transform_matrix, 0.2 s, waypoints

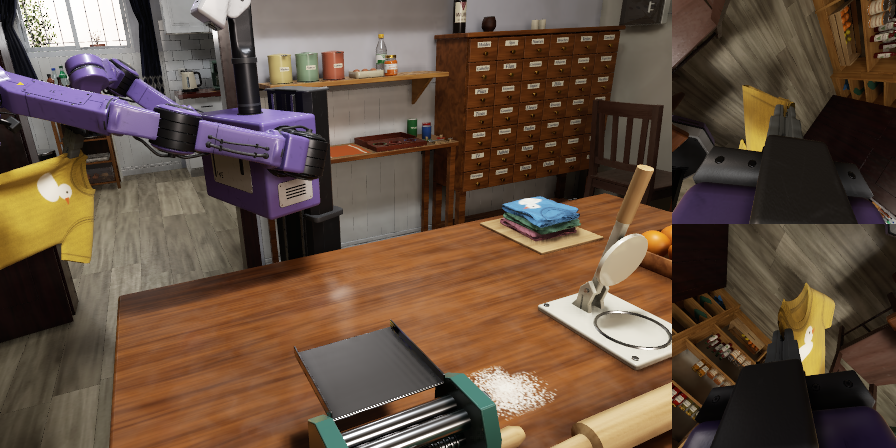R 448 -209 318, 25 -43 -87, -43 76 -50, 4. L 695 -68 317, 44 -32 -84, 32 -81 48, 4. Base. Camera 730 1096 531, -62 -70 -35, -74 67 -5
right matrix: -0.869 -0.427 0.252 0.448 -0.495 0.756 -0.427 -0.209 -0.008 -0.496 -0.868 0.318; gripper: 0.004
left matrix: 0.837 0.320 0.445 0.695 0.482 -0.815 -0.322 -0.068 0.259 0.484 -0.836 0.317; gripper: 0.004
base: 0.000 0.000 0.000

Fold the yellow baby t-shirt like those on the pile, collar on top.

right matrix: -0.870 -0.425 0.252 0.448 -0.494 0.757 -0.428 -0.210 -0.009 -0.497 -0.868 0.319; gripper: 0.003
left matrix: 0.836 0.318 0.446 0.695 0.482 -0.815 -0.322 -0.068 0.261 0.485 -0.835 0.317; gripper: 0.003
base: 0.000 0.000 -0.106
